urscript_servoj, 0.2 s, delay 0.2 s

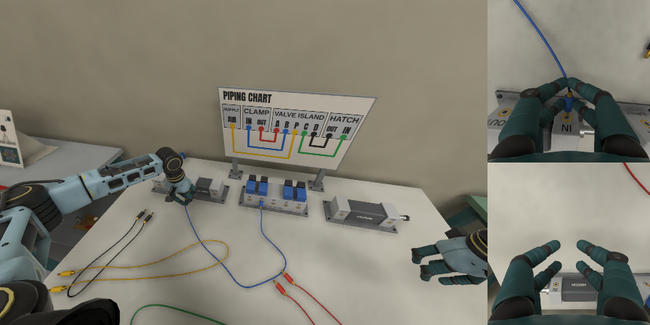R joints 86 102 -93 125 -93 84 113, 332 -420 158, 0 0 -100, 0 100 0, 22, tips 19 -19 131, 19 19 131, -19 19 131, -19 -19 131. L joints 61 62 -77 95 76 -78 -52, 472 329 54, 0 0 -100, -10 99 0, 0, tips 19 4 131, 19 -8 131, -19 -11 130, -19 12 130. Torso joints 774. Base. Head 11 43. Camera 134 15 629, 72 14 -68, 19 -98 0
servoj([1.4951, 1.7811, -1.6150, 2.1747, -1.6254, 1.4647, 1.9668]) # right
rq_move(204) # right
set_thumb([0.019, -0.019, 0.131]) # right
set_index([0.019, 0.019, 0.131]) # right
set_middle([-0.019, 0.019, 0.131]) # right
set_ring([-0.019, -0.019, 0.131]) # right
servoj([1.0697, 1.0850, -1.3514, 1.6530, 1.3225, -1.3654, -0.9000]) # left
rq_move(255) # left
set_thumb([0.019, 0.004, 0.131]) # left
set_index([0.019, -0.008, 0.131]) # left
set_middle([-0.019, -0.011, 0.130]) # left
set_ring([-0.019, 0.012, 0.130]) # left
set_torso([0.774])
set_base([0.000, 0.000, 0.0000])
set_head([0.1908, 0.7512])

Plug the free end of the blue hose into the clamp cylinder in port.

rq_move(203) # right
set_thumb([0.019, -0.020, 0.131]) # right
servoj([1.0783, 1.0553, -1.3476, 1.6071, 1.3233, -1.3728, -0.9213]) # left
set_thumb([0.019, -0.023, 0.113]) # left
set_index([0.019, 0.030, 0.102]) # left
set_middle([-0.019, 0.025, 0.105]) # left
set_ring([-0.019, -0.024, 0.106]) # left
